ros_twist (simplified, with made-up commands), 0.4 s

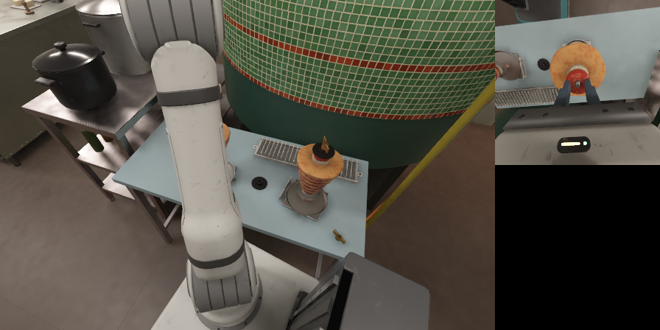R 372 -382 1097, 0 0 -100, 99 15 0, 27. Base. Head -61 50. Camera -40 83 1587, 31 -56 -77, -88 -48 0

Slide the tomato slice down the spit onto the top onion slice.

twist: {linear: {x: 0.001, y: 0.000, z: -0.049}, angular: {x: 0.00, y: 0.00, z: 0.00}}
gripper: {position: 0.027}
cmd_vel: {linear: {x: 0.000, y: 0.000}, angular: {z: 0.000}}
head: {pan: 0.00, tilt: 0.00}
